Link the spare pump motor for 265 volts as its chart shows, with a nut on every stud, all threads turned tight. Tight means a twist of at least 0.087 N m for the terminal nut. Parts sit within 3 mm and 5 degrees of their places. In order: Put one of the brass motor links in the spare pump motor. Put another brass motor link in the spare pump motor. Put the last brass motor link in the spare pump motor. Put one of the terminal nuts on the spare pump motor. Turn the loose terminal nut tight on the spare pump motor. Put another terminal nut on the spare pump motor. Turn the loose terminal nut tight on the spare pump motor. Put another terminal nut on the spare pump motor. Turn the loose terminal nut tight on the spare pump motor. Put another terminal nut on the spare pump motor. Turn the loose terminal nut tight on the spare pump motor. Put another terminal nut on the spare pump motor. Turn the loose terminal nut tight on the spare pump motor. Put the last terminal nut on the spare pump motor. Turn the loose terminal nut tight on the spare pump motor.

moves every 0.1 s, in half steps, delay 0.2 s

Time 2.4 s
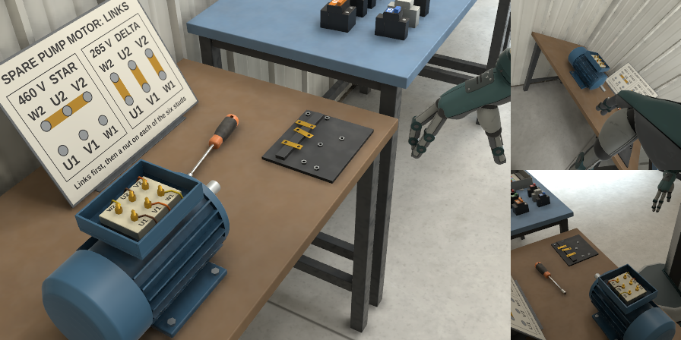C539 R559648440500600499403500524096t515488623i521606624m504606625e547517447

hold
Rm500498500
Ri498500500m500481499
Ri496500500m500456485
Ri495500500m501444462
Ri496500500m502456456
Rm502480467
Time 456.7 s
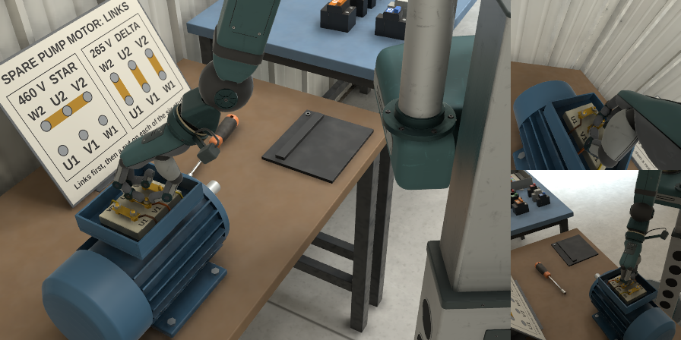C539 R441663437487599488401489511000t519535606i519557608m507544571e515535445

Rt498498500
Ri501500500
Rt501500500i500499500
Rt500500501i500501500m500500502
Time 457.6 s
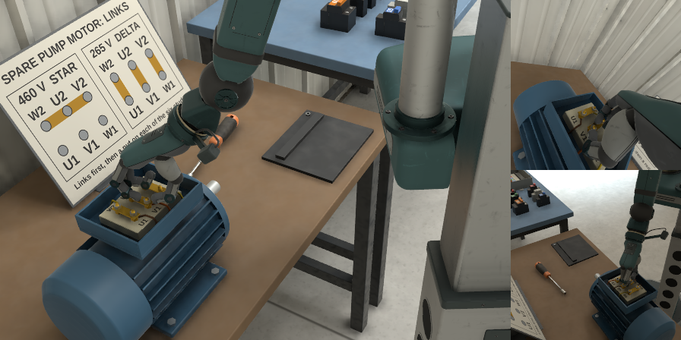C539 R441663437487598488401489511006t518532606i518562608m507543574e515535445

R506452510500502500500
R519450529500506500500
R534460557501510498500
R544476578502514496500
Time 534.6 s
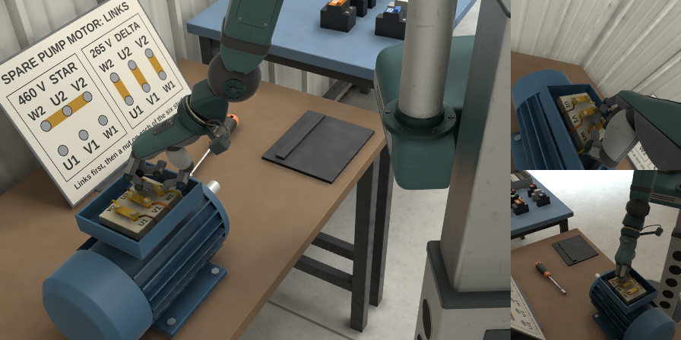C539 R446663444490599494401490509004t515534605i523560608m507544572e517534448

R502500501496502503500
R502498501493508505500
R502498501493508505500i499500500
R502500501496504503500
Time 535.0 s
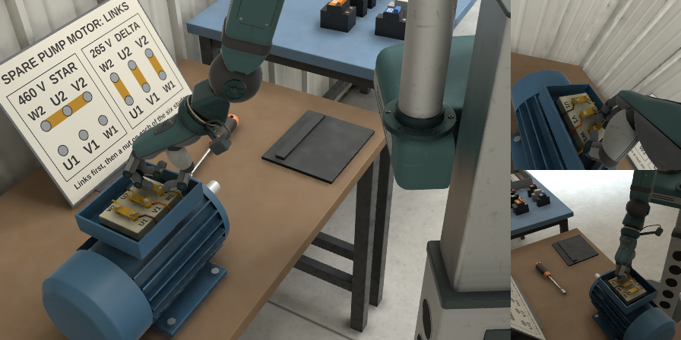C539 R446663444488599492401489511006t517532606i519562608m506544574e516534448

hold
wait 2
Rt501505500i501495500
hold
hold
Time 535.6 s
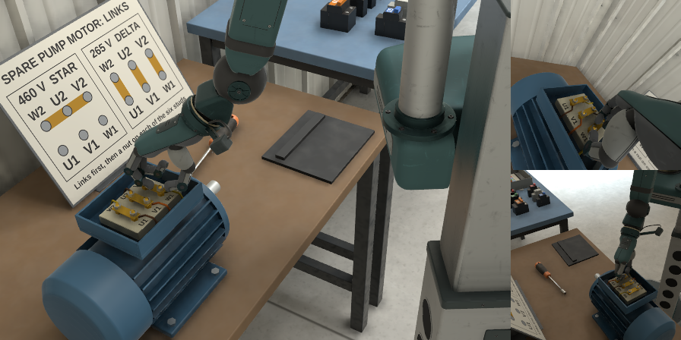C539 R446663444486599490402488514006t517532606i518562608m506544574e516534448

Rt500502500i500495500
Rt500497500i500495500
Ri500499500
Rt500501499i500498498m500500499
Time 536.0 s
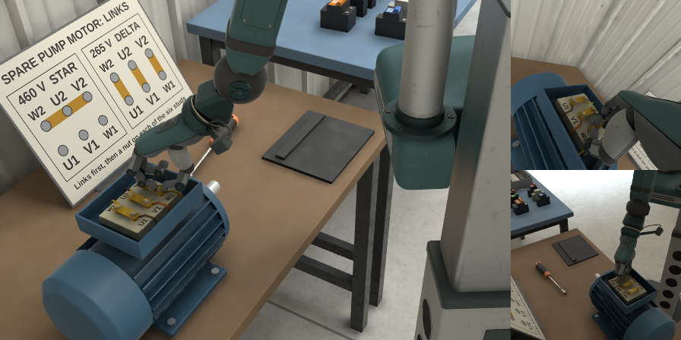C539 R446663444486599490402488514000t518535606i519557608m506544574e516534448

Rt500503499i500498498m500500497
Ri500497498
Rt501503499i501496498m500500497
Rt500504498i501495497m500500497
Ri501494497m500500497
Rt500505498m500500497
Ri501493497m500500497
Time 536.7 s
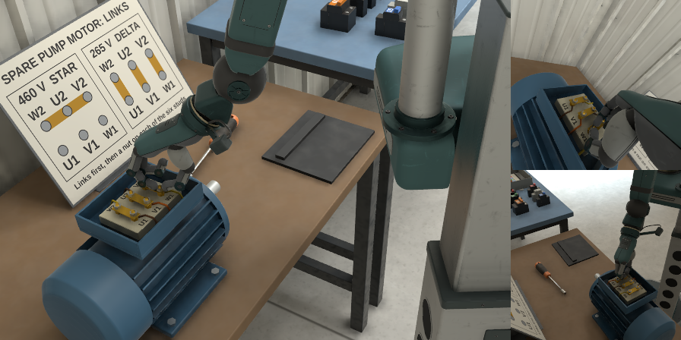C539 R446663444486599490402488514000t518535606i519556608m506544570e516534448

Rt501506497m500500497
Rt501507497i502492496
Rt501508496i502491495m500501498
hold
Rm500501498
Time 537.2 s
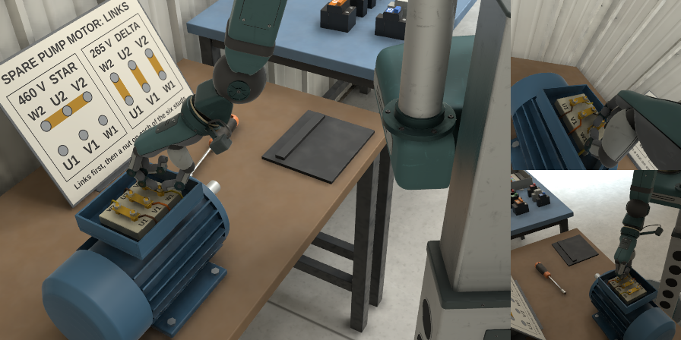C539 R446663444486599490402488514000t518535606i519556608m506544566e516534448

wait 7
Rt501505498i501496498m500500501
Rt500498500i500504500m500500502
Rt499497500i501505500m500500503
Rt496498500i503504500m500500503
Rt493499500i507500500m500500503
Rt491501500i508497500
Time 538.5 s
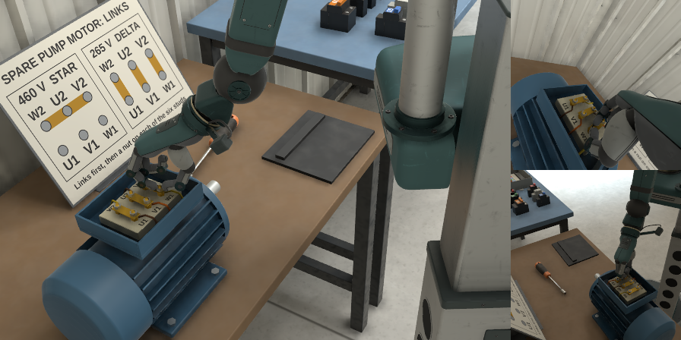C539 R446663444486599490402488514002t518535606i520559608m506545565e516534448

Rt494502500i505496500m500500502
Rt499505499i500494499
Rt505509498i495491497
Rt508511496i494489495m500500501
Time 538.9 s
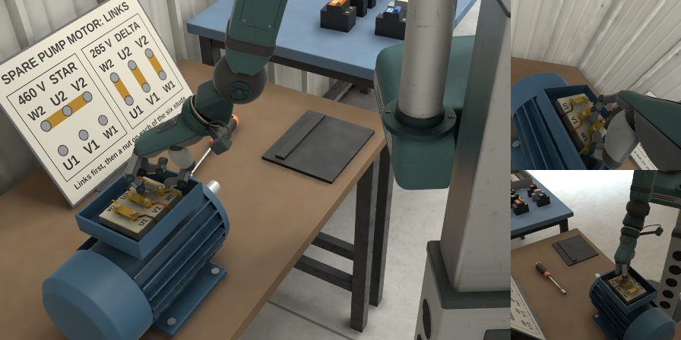C539 R446663444486599490402488514002t509534606i528558608m506545568e516534448

Rt508508498
Rt507508497
Rt507508496
Rt507508495
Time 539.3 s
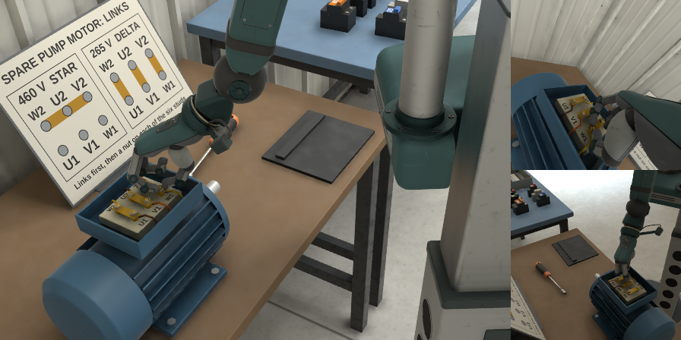C539 R446663444486599490402488514000t512537606i526553608m506545570e516534448

hold
Rt507509494i494492494m500500501
hold
Rt506510494
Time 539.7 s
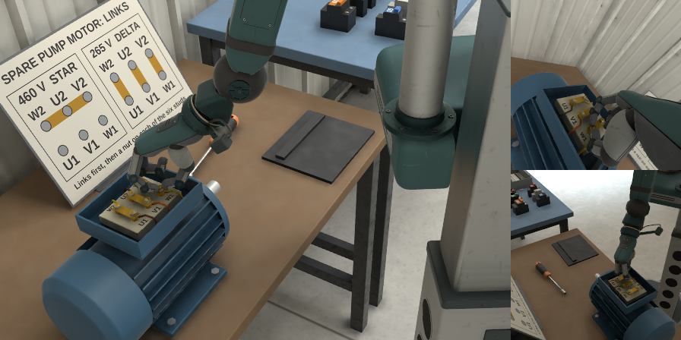C539 R446663444486599490402488514000t515537607i526553608m506545570e516534448

Ri501491494
Rt502500499i500501499
Rt502498499i499505500
hold
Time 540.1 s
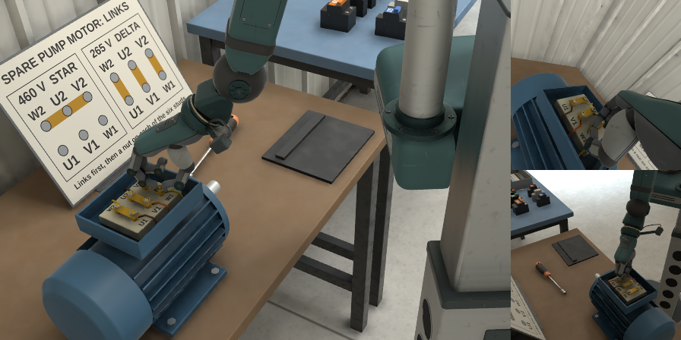C539 R446662444486599490402488514000t519535607i519555609m506545570e517534448

Rt498498500i501504501
Rt493499500i506501500
Rt489501500i509498499
Rt490502500i508497499
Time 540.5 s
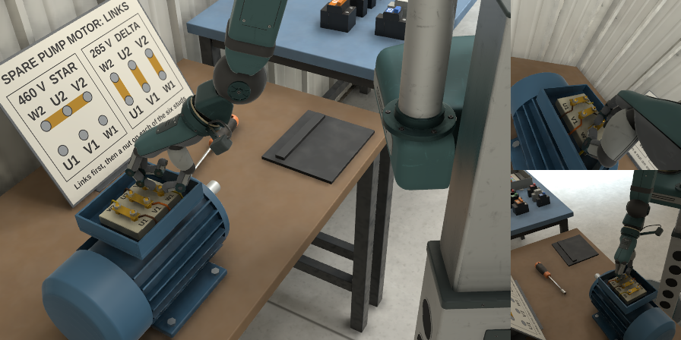C539 R446663444486599490402488514004t520533606i518560609m506545571e516534448

Rt495504500i503495499
Rt503508498i498492498
Rt507511497i494489496
Rt509508497i495491496
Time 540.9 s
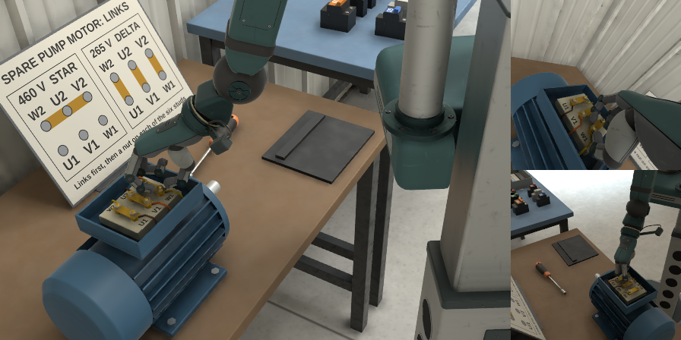C539 R446663444486599490402488514001t509535606i527557608m506545571e516534448

hold
hold
hold
Rt508509495i496492494
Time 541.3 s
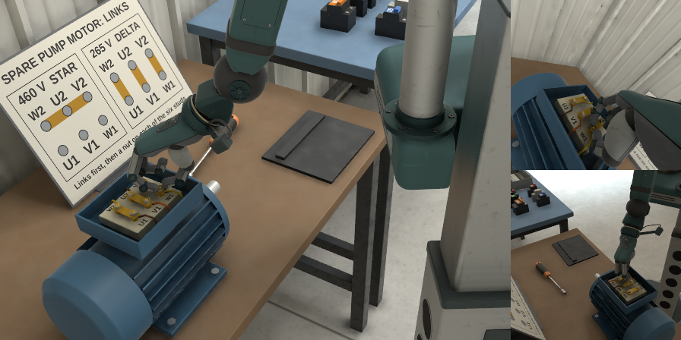C539 R446663444486599490402488514000t511537607i525554609m506545571e516534448

hold
Rt509509494
Ri496491494
hold
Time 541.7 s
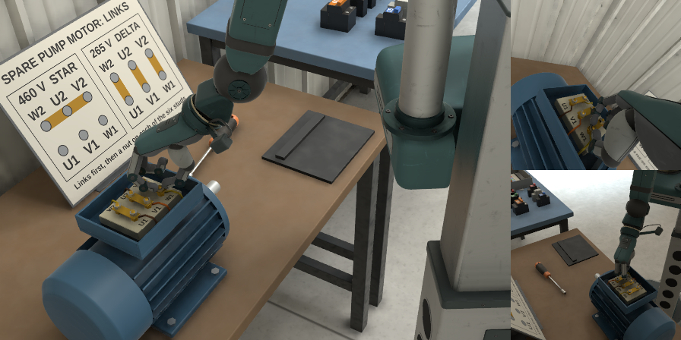C539 R446663444486599490402488514000t512537607i525554609m506545571e516534448

Rt505499499i495501499
Rt504498499i497504500
Rt503497499i498505499
Rt500498500i501504500
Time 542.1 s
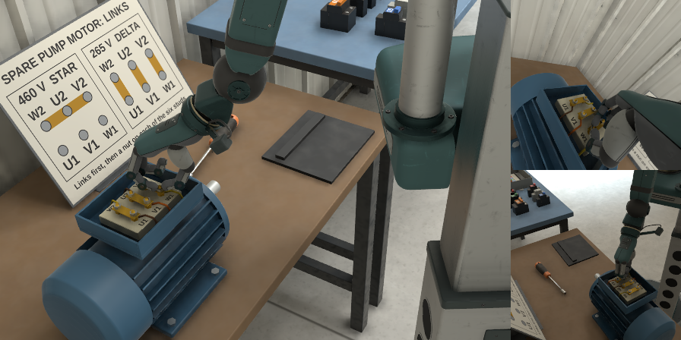C539 R446663444486599490402488514000t516535606i521556609m506545571e516534448

Rt495499500i504502500
Rt491501500i507499500
Rt490502500i508497500
Rt494503500i505496500
